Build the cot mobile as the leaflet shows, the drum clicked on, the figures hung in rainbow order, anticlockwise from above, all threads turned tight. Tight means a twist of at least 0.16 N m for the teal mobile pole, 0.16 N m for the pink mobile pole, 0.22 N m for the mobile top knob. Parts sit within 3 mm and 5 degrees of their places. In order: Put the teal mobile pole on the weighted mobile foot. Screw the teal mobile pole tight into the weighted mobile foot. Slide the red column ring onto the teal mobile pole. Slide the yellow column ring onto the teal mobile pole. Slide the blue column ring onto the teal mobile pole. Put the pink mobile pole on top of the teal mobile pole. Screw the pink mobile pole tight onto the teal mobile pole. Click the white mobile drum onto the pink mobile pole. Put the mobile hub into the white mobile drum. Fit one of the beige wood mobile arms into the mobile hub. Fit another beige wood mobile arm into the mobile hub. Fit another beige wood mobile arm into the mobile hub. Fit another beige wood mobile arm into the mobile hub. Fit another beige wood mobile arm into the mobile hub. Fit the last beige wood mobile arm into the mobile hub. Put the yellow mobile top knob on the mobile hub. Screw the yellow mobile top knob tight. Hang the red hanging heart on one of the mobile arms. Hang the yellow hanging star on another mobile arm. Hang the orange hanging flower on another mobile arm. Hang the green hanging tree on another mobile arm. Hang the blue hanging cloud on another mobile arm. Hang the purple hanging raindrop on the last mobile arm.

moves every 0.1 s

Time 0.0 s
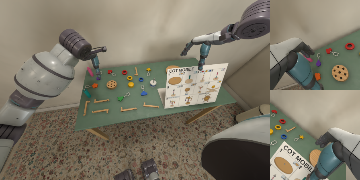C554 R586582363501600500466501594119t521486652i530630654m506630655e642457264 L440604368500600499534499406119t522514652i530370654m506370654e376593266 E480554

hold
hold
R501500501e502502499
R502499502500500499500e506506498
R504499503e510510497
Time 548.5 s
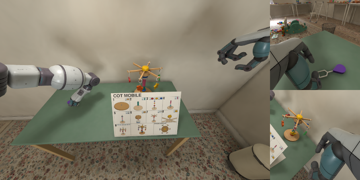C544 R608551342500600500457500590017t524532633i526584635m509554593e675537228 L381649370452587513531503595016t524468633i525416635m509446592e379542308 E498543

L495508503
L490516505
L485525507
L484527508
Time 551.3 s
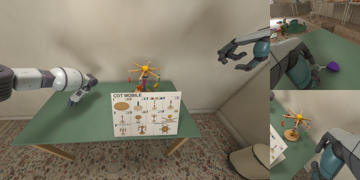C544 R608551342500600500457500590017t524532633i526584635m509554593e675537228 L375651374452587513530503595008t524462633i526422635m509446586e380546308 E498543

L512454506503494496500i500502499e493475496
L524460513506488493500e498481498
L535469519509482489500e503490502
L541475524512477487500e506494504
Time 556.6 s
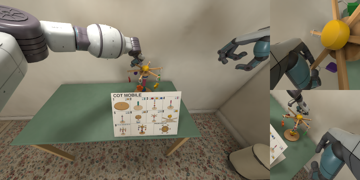C544 R608551341500600500457500590017t524532633i526584635m509554593e675536228 L502597432461584538430500428008t525462634i526422635m509445583e418517325 E498543

L499500499m500499497
L497500498t501494498i501505498m500499498
Lt500498499i500502499m500500501
Lt500501500i500499500
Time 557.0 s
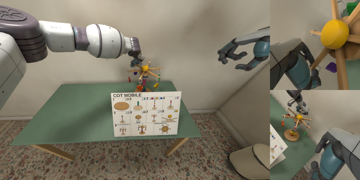C544 R608551341500600500457500590017t524532633i526584635m509554593e675536228 L501597431461584538430500428008t525462634i526422635m509445580e417517325 E498543

hold
Lt500502500
L499500500t500503500i500497500m500500502
L499499500t499505500i499494500m500501506
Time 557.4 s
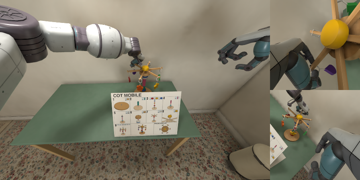C544 R608551341500600500457500590017t524532633i526584635m509554593e675536228 L501597431461584538430500428011t525464633i526421635m509445582e417517325 E498543

L500495500m500500507
L500488500m500500507
L499478500499500500500m500500505
L497469499497500498500e496483495
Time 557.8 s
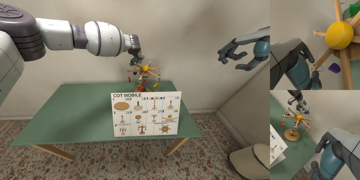C544 R608551341500600500457500590017t524532633i526584635m509554593e675536228 L501593431461584538430499428017t524468633i525416635m509446591e417515324 E498543

L491460498493501494500m500500502e487483492
L483453498489501489500e477485488
L474449498485502484500
L470448497482502482500
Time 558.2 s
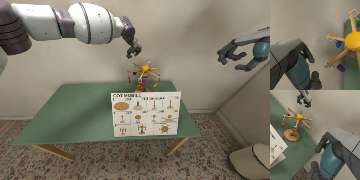C544 R608551342500600500457500590017t524532633i526584635m509554593e675537229 L496576430473593526429499430017t524468633i525416635m509446593e409510320 E498543

L469448498481503481500
L472453498481503482500
L479466499485502486500e494505498
L487478499490501491500e499500499
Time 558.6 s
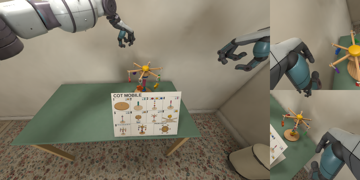C544 R608551342500600500457500590017t524532633i526584635m509554593e676537228 L486557428497600504426500432017t524468633i525416635m509446593e403513318 E498543

L495490499e502501502
Le501502501
hold
hold
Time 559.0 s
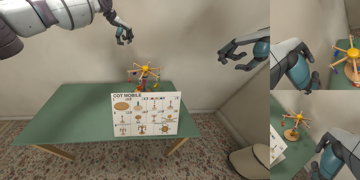C544 R608551342500600500457500590017t524532633i526584635m509554593e675537228 L485554428500600500426500433017t524468633i525416635m509446593e402513318 E498543

hold
hold
hold
hold
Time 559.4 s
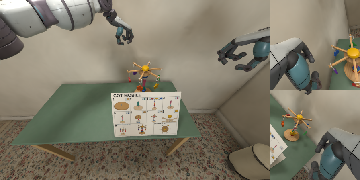C544 R608551342500600500457500590017t524532633i526584635m509554593e675537228 L485554428500600500426500433017t524468633i525416635m509446593e403513318 E498543

hold
hold
hold
hold
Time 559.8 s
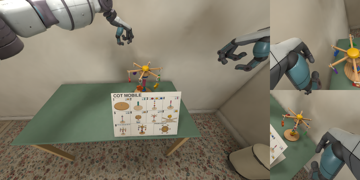C544 R608551342500600500457500590017t524532633i526584635m509554593e675537228 L485554428500600500426500433017t524468633i525416635m509446593e403513318 E498543

done
